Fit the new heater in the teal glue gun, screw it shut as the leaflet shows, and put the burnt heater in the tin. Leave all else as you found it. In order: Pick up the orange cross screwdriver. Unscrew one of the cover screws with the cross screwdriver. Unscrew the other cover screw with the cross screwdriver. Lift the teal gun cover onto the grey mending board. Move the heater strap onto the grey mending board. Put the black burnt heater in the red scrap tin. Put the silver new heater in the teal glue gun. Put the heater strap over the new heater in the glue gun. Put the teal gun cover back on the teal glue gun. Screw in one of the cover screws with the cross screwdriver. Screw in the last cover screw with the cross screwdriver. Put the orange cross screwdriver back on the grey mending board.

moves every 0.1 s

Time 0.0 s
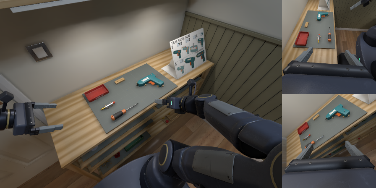C549 R530623346459567561591534524110e547534250 L414609316563563546558501419110e409537227

L500499499
B501497501
R501499499 B502488502
B504476503
B507464505
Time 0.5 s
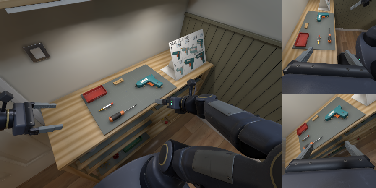C549 R531623346459567561591534524110e546535249 L414609316563563546558501419110e409537227

B509453507
B511444509
L502500501 B512439509
B513435510
B513434510
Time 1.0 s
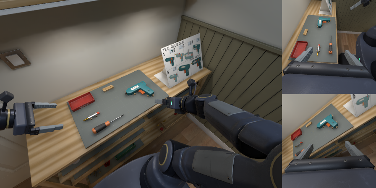C549 R530623346459567561591534524110e544534247 L414609316563563546558501419110e407537225

B512437510
B512439509
B511445509
B509453507
B506465505
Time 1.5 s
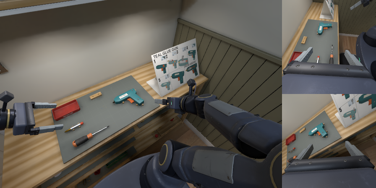C550 R530623346458568561591534524110e544534248 L414609316563563546558501419110e407537225

B504477504
B502489502
hold
hold
hold
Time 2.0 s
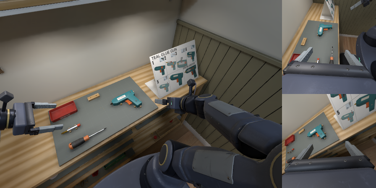C549 R531623346459567561591534524110e547535250 L414609316563563546558501419110e410537227

hold
L501502496498500504460
L502505492494500508460
L504509485490500514460
L505513480486501520500
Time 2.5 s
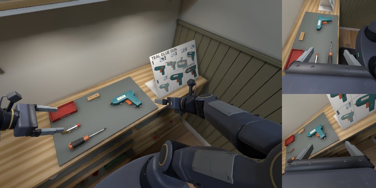C549 R531623346459567561591534524110e547534250 L415612312553576538558501419096e412536225

L505517477484501523460
L504522477484501523461
L501534483489501516500
L498545491495501507500
L496551499501501497500
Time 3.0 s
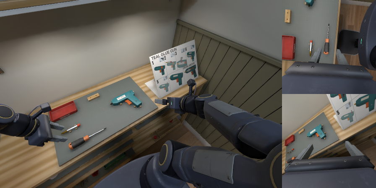C549 R531623346459567561591534524110e546534250 L416630304531593521556501417050e414535225

L496550505506501490500
L500549509507500488500
L505545511506500491500
L509533509504500496500
L509519506502500499500
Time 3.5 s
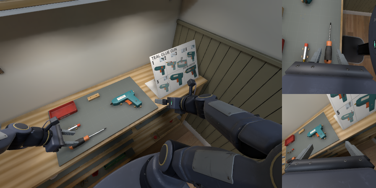C549 R531623346459568561591534524110e547534250 L417652308544585529556500417050e402542241

L505508503
L502502501
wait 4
L501499499
hold
hold
hold
L503504501
